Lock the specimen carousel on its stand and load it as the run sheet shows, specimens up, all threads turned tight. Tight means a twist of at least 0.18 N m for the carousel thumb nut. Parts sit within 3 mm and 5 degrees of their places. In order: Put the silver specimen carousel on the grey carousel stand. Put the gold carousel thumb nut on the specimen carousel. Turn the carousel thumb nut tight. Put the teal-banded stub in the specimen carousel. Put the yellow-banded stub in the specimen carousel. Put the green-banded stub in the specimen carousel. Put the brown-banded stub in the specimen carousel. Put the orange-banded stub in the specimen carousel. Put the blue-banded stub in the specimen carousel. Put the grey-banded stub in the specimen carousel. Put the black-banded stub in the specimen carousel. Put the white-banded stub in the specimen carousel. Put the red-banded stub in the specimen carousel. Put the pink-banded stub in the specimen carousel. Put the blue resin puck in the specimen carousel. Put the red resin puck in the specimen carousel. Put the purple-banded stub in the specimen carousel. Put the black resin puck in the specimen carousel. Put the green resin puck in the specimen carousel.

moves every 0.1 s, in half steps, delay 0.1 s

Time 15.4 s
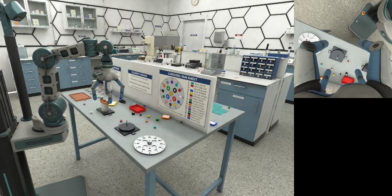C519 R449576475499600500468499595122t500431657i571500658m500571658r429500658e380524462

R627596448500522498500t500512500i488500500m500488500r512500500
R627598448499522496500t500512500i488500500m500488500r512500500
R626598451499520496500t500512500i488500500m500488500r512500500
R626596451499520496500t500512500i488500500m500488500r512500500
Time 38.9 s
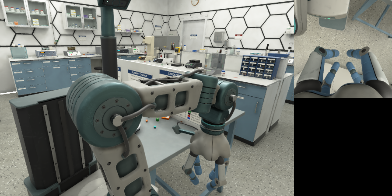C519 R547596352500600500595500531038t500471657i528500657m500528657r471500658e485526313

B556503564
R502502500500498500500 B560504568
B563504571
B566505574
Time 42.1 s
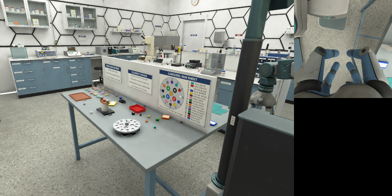C519 R642597447500600500493500600038t500471657i528500657m500528657r471500658e667526379

B536500492
B542500490
B548499490
B554499491
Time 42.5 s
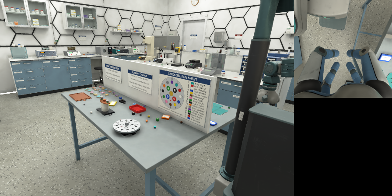C519 R655596458500600500492500600038t500471657i529500657m500528657r471500658e679526389

B558499492
B562498493
B566498493
B568498496
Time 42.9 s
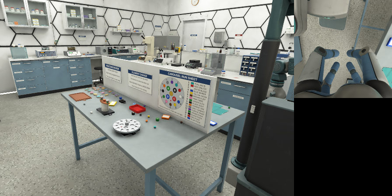C519 R677597475500600500493500600038t500471657i528500657m500528657r471500658e698526405

B570498498
B571498499
B571498500
B570499501
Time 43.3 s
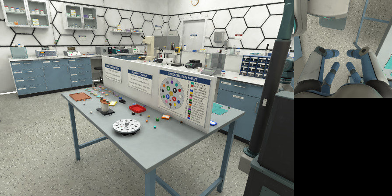C519 R702597494500600500494500600038t500471657i528500657m500528657r471500658e723526423

B569499502
B567499502
B564499502
B560499503
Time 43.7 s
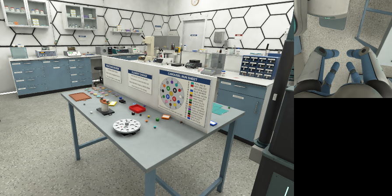C519 R726597512500600500494500600038t500471657i528500657m500528657r471500658e747526442

B555499503
B550499502
B545499502
B540499502
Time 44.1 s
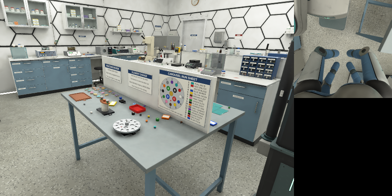C519 R745597527500600500494500600038t500471657i528500657m500528657r471500658e766526457

B533500502
B526500502
B518500502
B511500501
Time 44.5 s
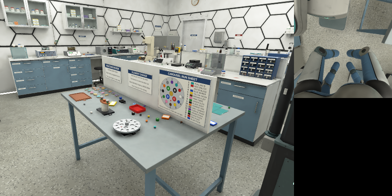C519 R755597535500600500493500600038t500471657i528500657m500528657r471500658e778525467

hold
hold
hold
hold
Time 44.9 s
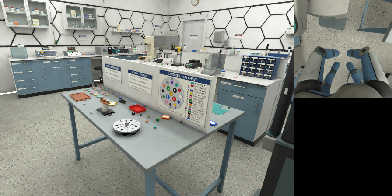C519 R756597537500600500493500600038t500471657i528500657m500528657r471500658e780525469

B500500500
B502500502
B506500507
B511500514
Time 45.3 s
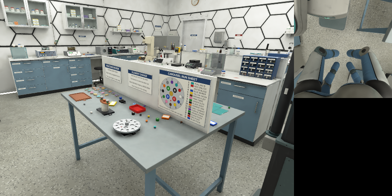C519 R756597537500600500493500600038t500471657i528500657m500528657r471500658e780526469

B517500522
B523501528
B529501535
B534501540
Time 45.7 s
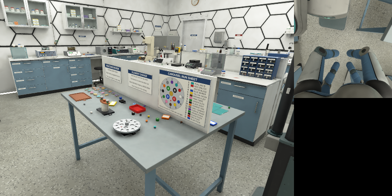C519 R757597544500600500486500599038t500471657i528500657m500528657r471500658e785526476

B539502545
B544502552
R498500502 B549503556
B553503560
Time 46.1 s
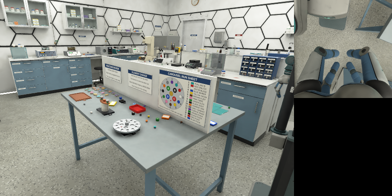C519 R757597559500600500472500596038t500471657i528500657m500528657r471500658e793526495

B556504564
B560504568
B563505571
B566505574
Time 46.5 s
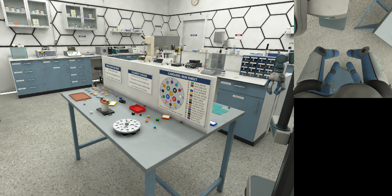C519 R752596580500600500453500588038t500471657i528500657m500528657r471500658e801525524

B568505576
B570505577
B571506579
B572506580
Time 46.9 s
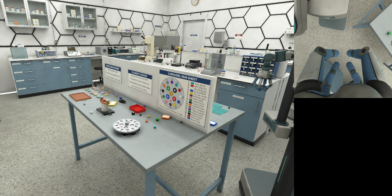C519 R742596604500600500434500575038t500471657i528500657m500528657r471500658e803525560

B572506580
B573506579
B572506580
B571506578
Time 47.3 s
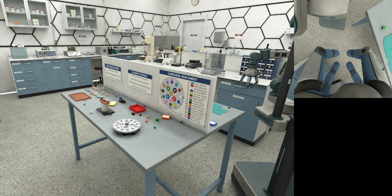C519 R726596625500600500417500556038t500471657i528500657m500528657r471500658e795525598

R500500498 B569506577
B568506574
B565505571
B563505568
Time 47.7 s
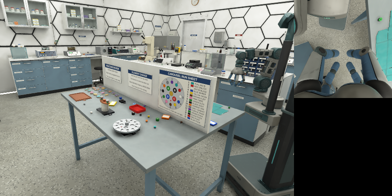C519 R705597641500600500406500534038t500471657i528500657m500528657r471500658e779525632

B559505566
B556504561
B552504555
B548503550
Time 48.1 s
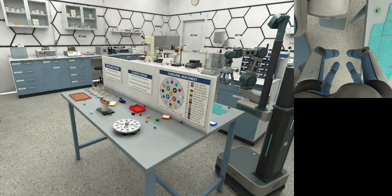C519 R685597650500600500401500514038t500471657i528500657m500528657r471500658e759525657

B543503545
B538502539
B533502533
B528502526
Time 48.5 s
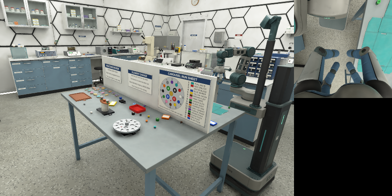C519 R670597654500600500400500499038t500471657i528500657m500528657r471500658e741525673

B522501520
B517501513
R502500502 B511501508
B505501504
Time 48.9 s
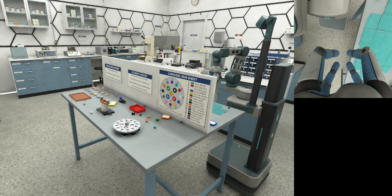C519 R662597656500600500400500492038t500471657i528500657m500528657r471500658e731525680

B505501501
B515501502
B530501501
B543500495
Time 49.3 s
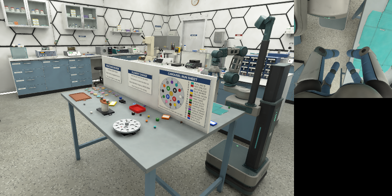C519 R659596658499600500400499490038t500471657i529500657m500528657r471500658e727526683

B552500491
B556499492
B556499492
B551499493
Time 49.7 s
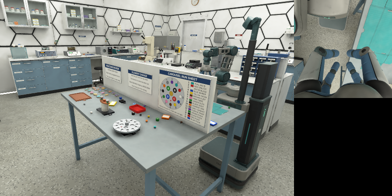C519 R644597676500600500400500490038t500471657i528500657m500528657r471500658e713526700

B542499495
R502498498 B529499495
B514499495
hold
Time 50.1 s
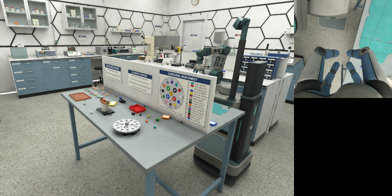C519 R633597689500600500400500491038t500471657i528500657m500528657r471500658e701525714

hold
hold
hold
hold
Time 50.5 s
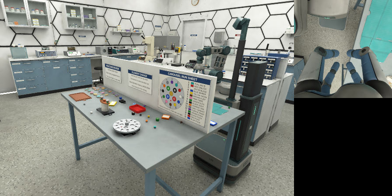C519 R634597690500600500400500492038t500471657i528500657m500528657r471500658e702526715

hold
hold
hold
R492500499 B500500500
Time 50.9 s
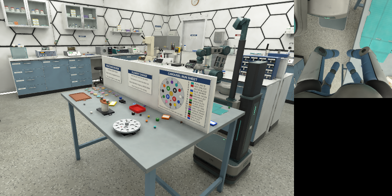C519 R634597689500600500400500491038t500471657i528500657m500528657r471500658e701526715

R480500499
R451500498
R420500497
R392500496500498500500
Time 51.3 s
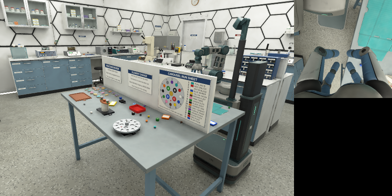C519 R627596689500600500400500491038t500471657i528500657m500528657r471500658e697525712

R378500496
R372500497
R369502495
R367502494500498502500
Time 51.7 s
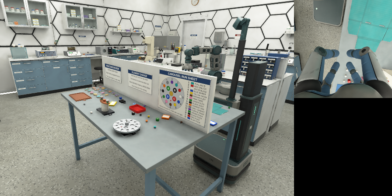C519 R601596689501600500400501490038t500471657i528500657m500528657r471500658e674525704

R369506495
R369522495
R369542495500498502500
R369566493
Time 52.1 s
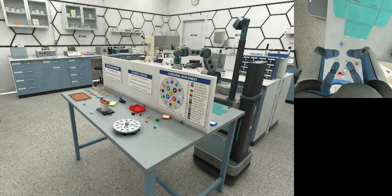C519 R573599688501600500401501489038t500471657i528500657m500528657r471500658e648532698

R371582493501498504500
R384578495
R402564496
R435538497
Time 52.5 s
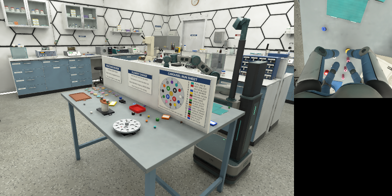C519 R548615687501600500401501488038t500471657i528500657m500528657r471500658e622549692

R465516498
R488502498
hold
hold
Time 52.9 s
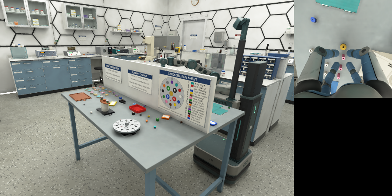C519 R541619687500600500401500488038t500471657i528500657m500528657r471500658e613559688

hold
hold
R505506495
R511514490
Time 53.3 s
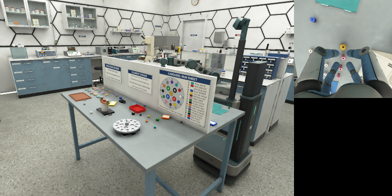C519 R541619687500600500401500488038t500471657i528500657m500528657r471500658e613559688

R516530487
R516548487
R511558492
R506556497
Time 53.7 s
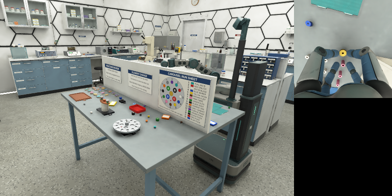C519 R544625684500600500401500488038t500471657i528500657m500528657r471500658e616557689

R502540500
R500522500
hold
hold
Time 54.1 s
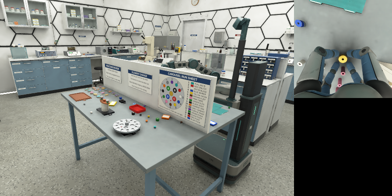C519 R545634684500600500401500488038t500471657i528500657m500528657r471500658e616558689

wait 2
Rt500504500i496500500m500496500r505500500
hold
Rt500504500i496500500m500496500r505500500
Rt500504500i496500500m500496500r505500500
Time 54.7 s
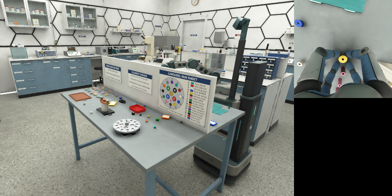C519 R545634684500600500401500488033t500474657i526500657m500526657r475500658e616558689

Rt500504500i496500500m500496500r505500500
Rt500504500i496500500m500496500r505500500
Rt500504500i496500500m500496500r505500500
Rt500501500i499500500m500499500r502500499
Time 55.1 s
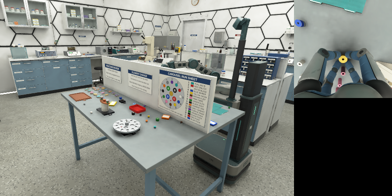C519 R545634684500600500401500488024t500479658i522500658m500521658r480500658e616558689

Rt500505497i491500496m500492496r510500495
Rt500510494i483500491m500484491r518500490
Rt500513493i479500488m500480489r522500488
hold
hold
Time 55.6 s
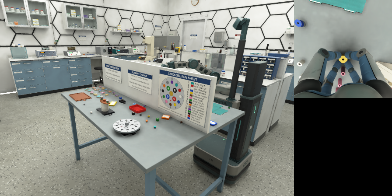C519 R545634684500600500401500488021t500480656i520500657m500520657r481500657e616558689

R502492500i481500490
R506482499500504500500t500510496i484500492m500484492r518500491
R522458498500518500500t500508497i487500494m500487494r515500493
R542432497500536500500e540452510
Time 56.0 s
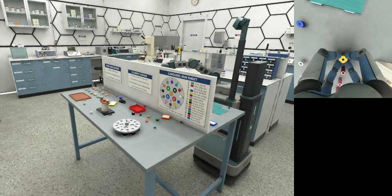C519 R545633684500600500401500489021t500480656i520500657m500520657r481500657e616557689

R570408496500560500500t500509496i485500493m500486493r516500492
R595400496500580498500t500510495i483500491m500484492r518500490
R607406495500592498500t500511494i481500490m500482490r520500489
R610422494500596498500t500512494i480500490m500481490r521500489
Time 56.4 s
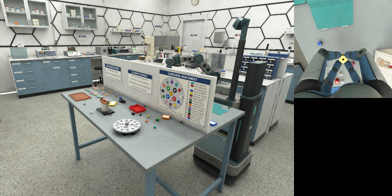C519 R558615683499600500404499529021t500480657i521500657m500520657r481500657e630543692

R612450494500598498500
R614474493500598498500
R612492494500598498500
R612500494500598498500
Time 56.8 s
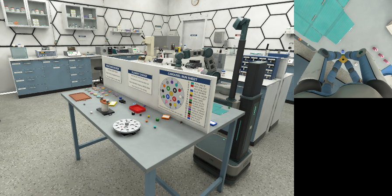C519 R582604682499600501447499585021t500480656i520500657m500520657r481500657e653529695

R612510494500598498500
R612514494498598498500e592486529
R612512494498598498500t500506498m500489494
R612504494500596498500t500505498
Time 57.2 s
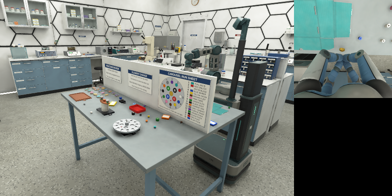C519 R605605680499600500515500599004t500488653i510500653m500511653r491500653e674524699

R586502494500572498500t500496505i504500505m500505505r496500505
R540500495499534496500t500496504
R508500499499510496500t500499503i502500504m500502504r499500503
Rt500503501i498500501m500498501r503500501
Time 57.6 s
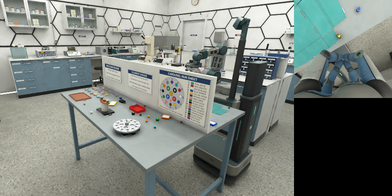C519 R623606679499600500561500579010t500485657i513500656m500514656r488500657e688525704

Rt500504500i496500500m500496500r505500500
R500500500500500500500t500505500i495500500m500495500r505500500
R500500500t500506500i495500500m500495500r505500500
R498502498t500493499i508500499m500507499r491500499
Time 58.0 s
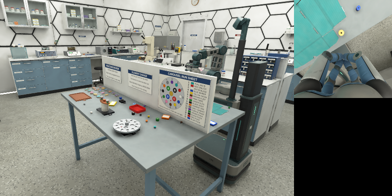C519 R622606679500600500562500579007t500488658i512500658m500513658r489500659e688525704

R489512496t500485499i517500499m500516499r480500499
R476526490r483500498
R461546482t500490500
R454558477
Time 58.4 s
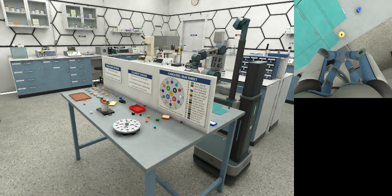C519 R620609678500600500562500579030t500476658i524500658m500525658r475500658e685524702

R467548483r499500500
R485528492
R496510499
hold
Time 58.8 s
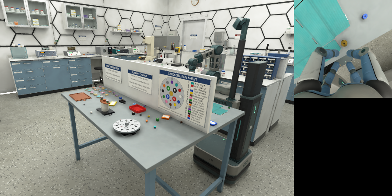C519 R613618674501600500562499579038t500471658i528500658m500528658r472500657e674524698

R500500500
hold
hold
hold
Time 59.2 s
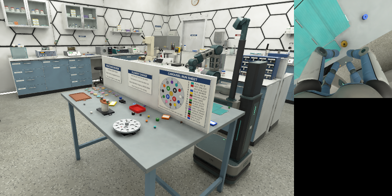C519 R613619674500600500562500579038t500471658i528500658m500529658r472500657e674524697

R494506499
R484514501
R470532501
R464550502498500502500
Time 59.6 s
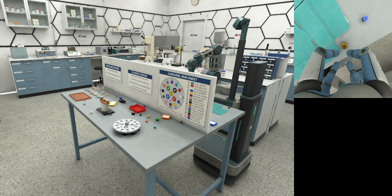C519 R610621674500600500562500579038t500471658i528500658m500529658r472500657e672524697

R470558501
R484556501
R496540501
R500522500
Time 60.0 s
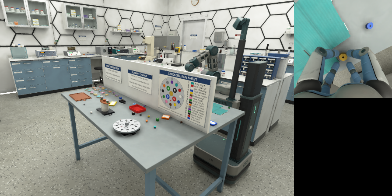C519 R605633675500600500562500579038t500471658i528500658m500529658r472500657e662525693

hold
R500502500
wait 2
Rt500506500i495500500m500494500r504500501
hold
Rt500506500i494500500m500494500r505500500
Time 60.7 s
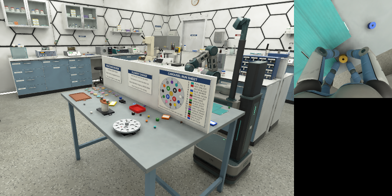C519 R605634675500600499562501579036t500473658i527500658m500527658r472500657e661526693

Rt500506500i494500500m500494500r506500500
Rt500506500i494500500m500494500r506500500
Rt500501500i499500500m500499500r506500500
Rt500500499r506500499
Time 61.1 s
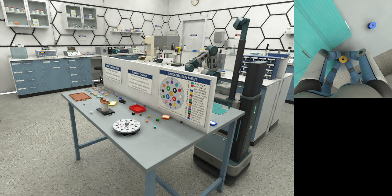C519 R605634674500600499562501579023t500480658i521500658m500522659r477500658e661526693

Rt500505498i494500498m500493497r505500498
Rt500511495i485500493m500485493r511500494
Rt500516493i478500489m500478489r519500490
Rt500516492i476500487m500476487r521500488
